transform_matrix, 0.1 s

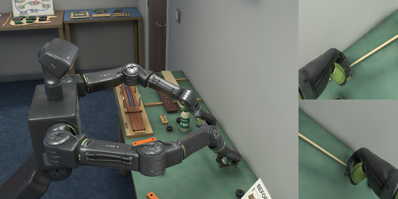R 685 -181 17, 0 0 -100, 100 2 0, 0, tips 17 36 107, 19 54 108, 7 44 65, -10 42 58, -22 41 52. L 684 66 19, 0 0 -100, -100 0 0, 0, tips 18 -36 106, 19 -53 108, 6 -44 65, -10 -41 58, -22 -41 53. Base. Camera 179 -1140 916, 16 86 -48, 98 -18 0
right matrix: -0.018 1.000 0.001 0.685 1.000 0.018 -0.002 -0.181 -0.002 0.001 -1.000 0.017; gripper: 0.000; thumb: 0.017 0.036 0.107; index: 0.019 0.054 0.108; middle: 0.007 0.044 0.065; ring: -0.010 0.042 0.058; little: -0.022 0.041 0.052
left matrix: 0.000 -1.000 0.000 0.684 -1.000 0.000 -0.001 0.066 0.001 0.000 -1.000 0.019; gripper: 0.000; thumb: 0.018 -0.036 0.106; index: 0.019 -0.053 0.108; middle: 0.006 -0.044 0.065; ring: -0.010 -0.041 0.058; little: -0.022 -0.041 0.053
base: 0.000 0.000 0.000

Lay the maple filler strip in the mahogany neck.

right matrix: -0.018 1.000 0.001 0.686 1.000 0.018 -0.002 -0.182 -0.002 0.001 -1.000 0.052; thumb: 0.018 0.040 0.104; index: 0.019 0.050 0.106; ring: -0.010 0.041 0.059; little: -0.021 0.041 0.053
left matrix: -0.001 -1.000 -0.002 0.684 -1.000 0.001 -0.001 0.066 0.001 0.002 -1.000 0.054; thumb: 0.018 -0.040 0.104; index: 0.020 -0.050 0.105; middle: 0.006 -0.045 0.065; ring: -0.011 -0.042 0.058; little: -0.021 -0.041 0.053
